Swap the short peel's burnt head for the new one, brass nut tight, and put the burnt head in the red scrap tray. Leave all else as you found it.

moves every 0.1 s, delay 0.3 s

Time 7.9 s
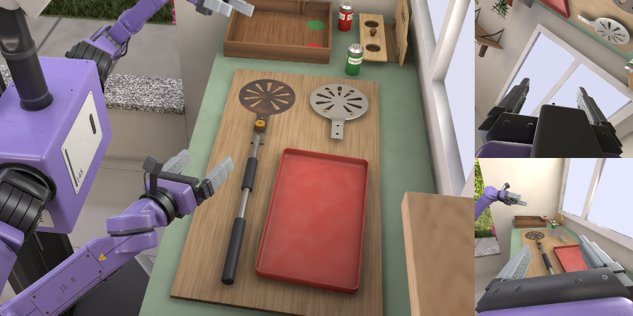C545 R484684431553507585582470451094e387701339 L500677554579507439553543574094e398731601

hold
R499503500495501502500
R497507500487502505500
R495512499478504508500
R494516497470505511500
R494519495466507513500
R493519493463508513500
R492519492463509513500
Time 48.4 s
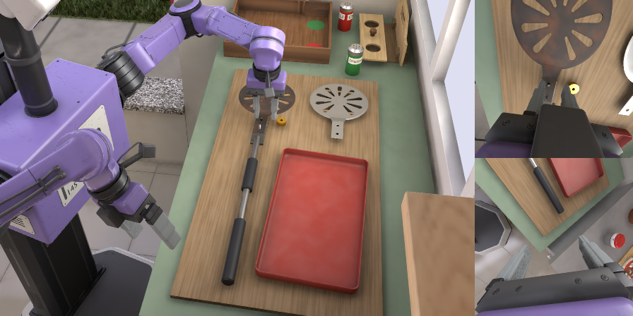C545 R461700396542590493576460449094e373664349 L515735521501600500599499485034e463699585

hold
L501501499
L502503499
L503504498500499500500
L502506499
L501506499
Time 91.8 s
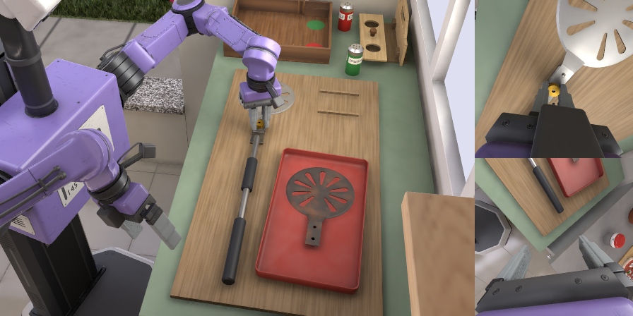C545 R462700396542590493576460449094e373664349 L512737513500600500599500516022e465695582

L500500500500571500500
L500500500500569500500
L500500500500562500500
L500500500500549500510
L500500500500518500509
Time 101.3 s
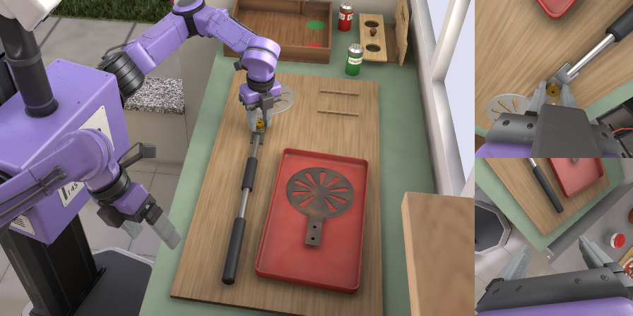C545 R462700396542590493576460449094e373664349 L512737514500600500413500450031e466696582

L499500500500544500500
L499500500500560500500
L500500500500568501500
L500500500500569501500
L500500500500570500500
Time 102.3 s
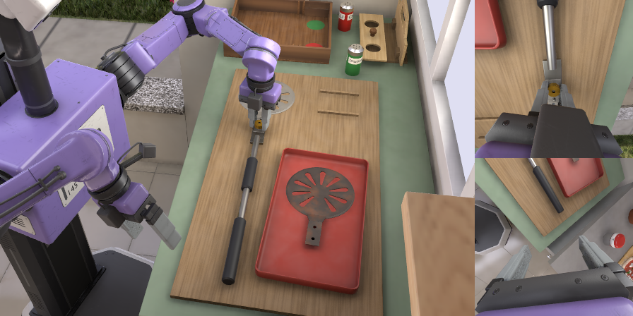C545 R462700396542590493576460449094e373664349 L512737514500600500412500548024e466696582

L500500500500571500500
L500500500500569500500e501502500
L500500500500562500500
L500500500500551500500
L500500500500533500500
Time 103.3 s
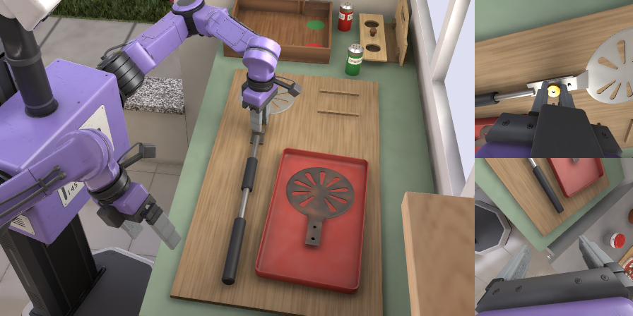C545 R462700396542590493576460449094e373664349 L512737514500600500552500585024e465696582

L500500500500529500500
L500500500500541500500
L500500500500543500500
L500500500500543500500
L500500500500542500500
L500500500500541500500
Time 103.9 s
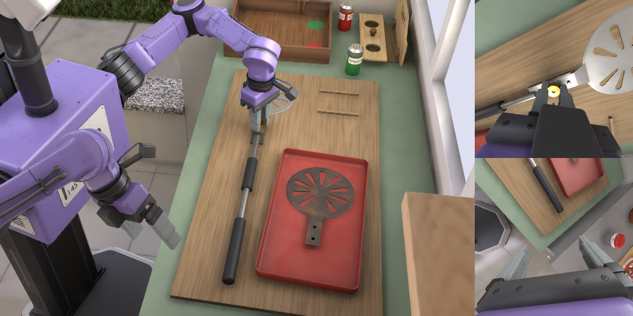C545 R462700396542590493576460449094e373664349 L512737514500600500572500569024e465696582

L500500500500541500500
L500500500500541500500
L500500500500541500500
L500500500500541500500
L500500500500541500500
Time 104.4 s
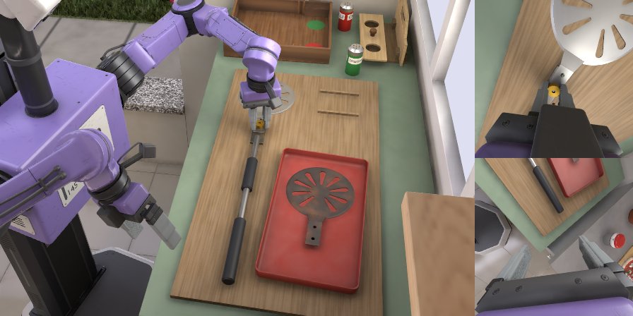C545 R462700396542590493576460449094e373664349 L512737514500600500599500514024e465695582

L500500500500542500500
L500500500500541500500
L500500500500533500500
L499500500500523500500
L499500500500517500500
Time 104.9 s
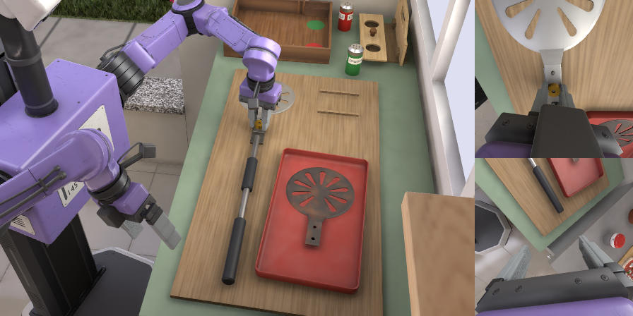C545 R462700396542590493576460449094e373664349 L512737514500600500589500455024e465695582

L500500500500496500500
hold
hold
L500500500500497500500
hold
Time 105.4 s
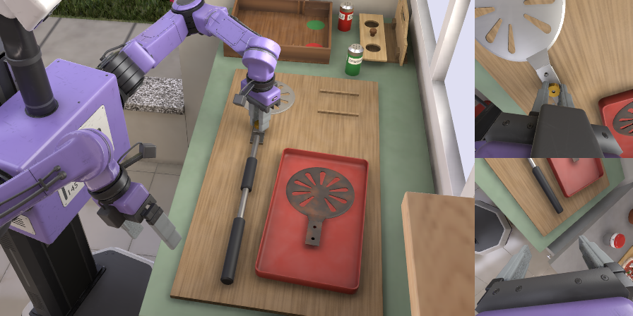C545 R462700396542590493576460449094e373664349 L512737514500600500570500428022e465695582

hold
L500502500
L500503500500501500500
L500503500500506500500
L500503500500512500500
L500503500500517500500
L500503500500517500500
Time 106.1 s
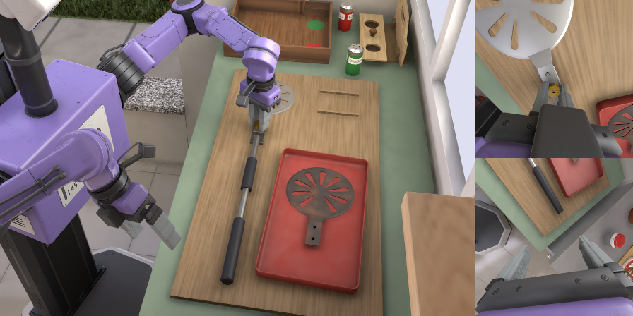C545 R462700396542590493576460449094e373664349 L512737514500600500575500434022e465695582

L500503500500513500500
hold
hold
hold
L500500500500500500500
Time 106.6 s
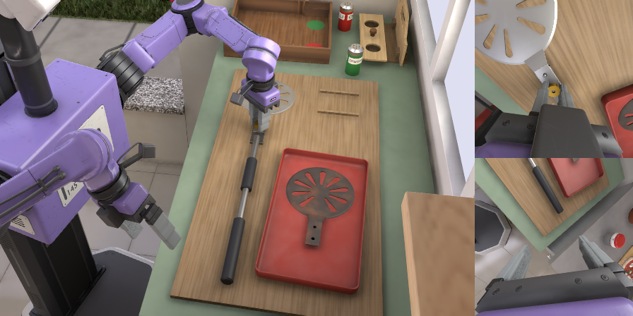C545 R461700396542590493576460449094e373664349 L512737514500600500562500422022e465695582

hold
hold
hold
L500500500500500500520
hold
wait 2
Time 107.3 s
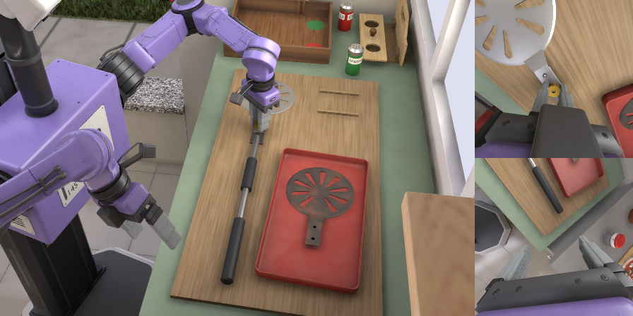C545 R462700396542590493576460449094e373664349 L512737514500600500561500421022e465695582

L500499500
L500492500500501500500
L501481500500499499528
L502464499499492493500
L504450499497482486500
L505443499494473479500
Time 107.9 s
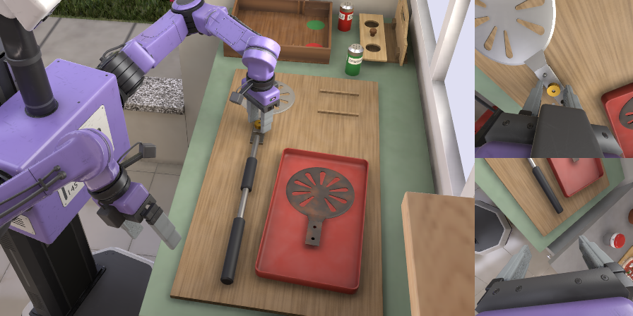C545 R462700396542590493576460449094e373664349 L512736514500600500561500421042e465695582

L506444500492469476500
L506452500491471478500
L505463500492477482500
L503477500494486489500
hold
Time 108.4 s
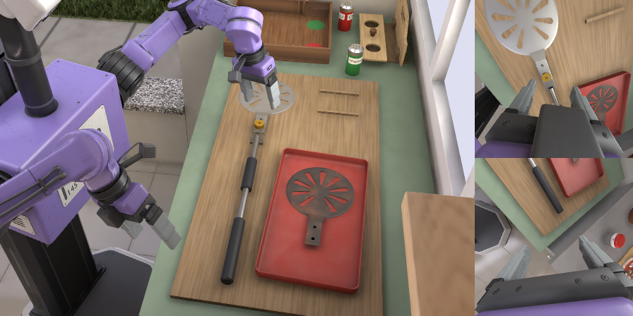C545 R462700396542590493576460449094e373664349 L514715513525597497580478444070e463693583

L500497500499498498500
hold
hold
hold
hold
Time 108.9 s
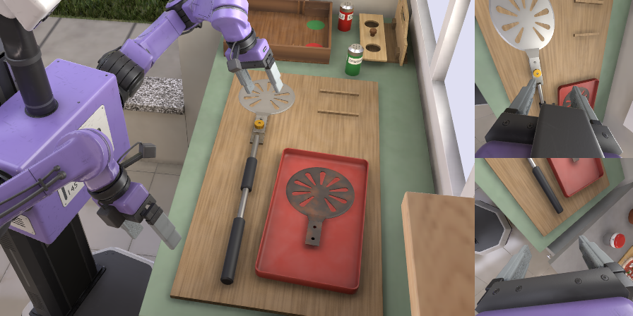C545 R462700396542590493576460449094e373664349 L515707514538592496584464460070e462693584

hold
hold
hold
hold
hold
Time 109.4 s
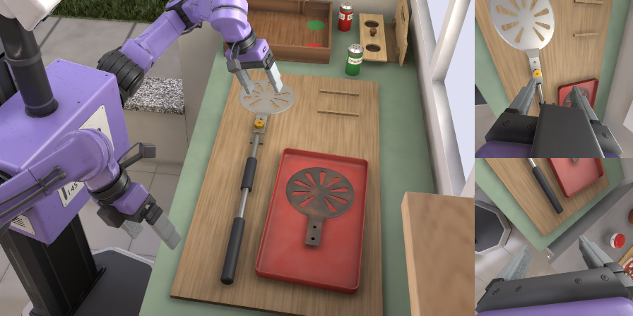C545 R462700396542590493576460449094e373664349 L515707513538592496584464460070e462693584

hold
hold
hold
hold
hold
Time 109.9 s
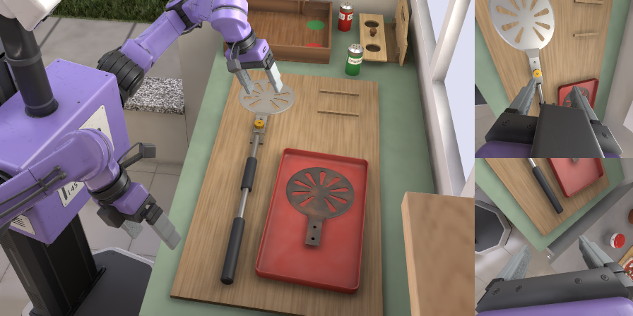C545 R462700396542590493576460449094e373664349 L515707513538592496584464460070e462693584

done
